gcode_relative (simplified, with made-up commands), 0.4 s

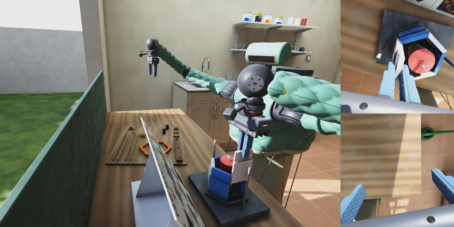R 568 -557 1175, 0 0 -100, 0 -100 0, 110. L 597 424 1066, 0 0 -100, -6 -100 0, 9. Camera 991 786 1344, -37 -87 -32, -92 38 3

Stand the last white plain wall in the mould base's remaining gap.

T1 G91 G1 X0.1 Y0.1 Z0.0
T2 G91 G1 X0.0 Y-1.0 Z-45.0 A0.0 B0.0 C0.0 S0.0
